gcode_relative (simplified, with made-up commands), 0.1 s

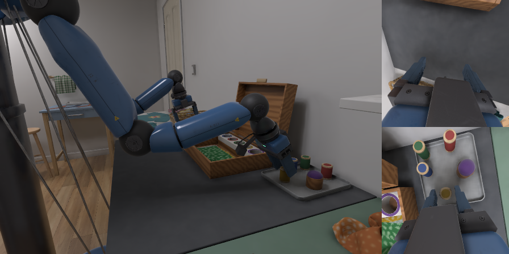R 622 -431 49, 49 -9 -87, -18 -98 0, 46. L 582 130 105, 24 -5 -97, -95 17 -24, 94. Base. Camera 107 -834 332, 44 87 -24, 89 -46 -4

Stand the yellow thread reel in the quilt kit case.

G4 P0
